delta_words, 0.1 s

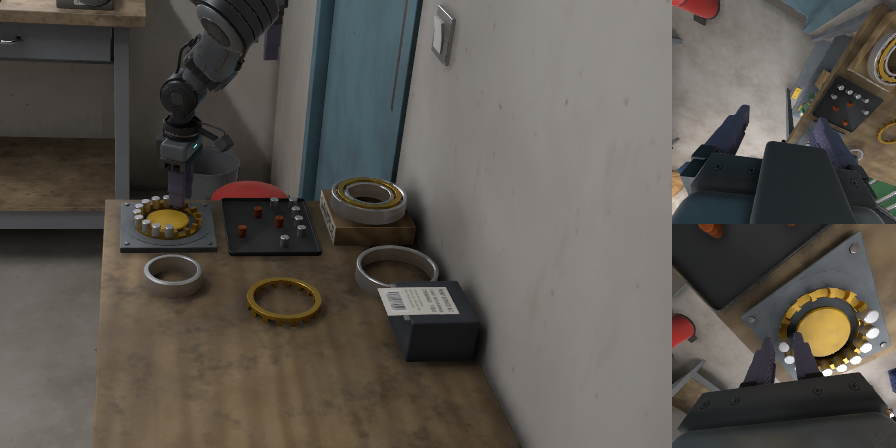R -208 831 1580, 0 100 0, -21 0 -98, 28. L -88 603 1821, 0 100 0, 43 0 -90, 94. Base. Camera 1726, 5 48 88, 99 -10 0

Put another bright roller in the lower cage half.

R right 11 up 18 away 3 cw 1 L right 0 B500500500
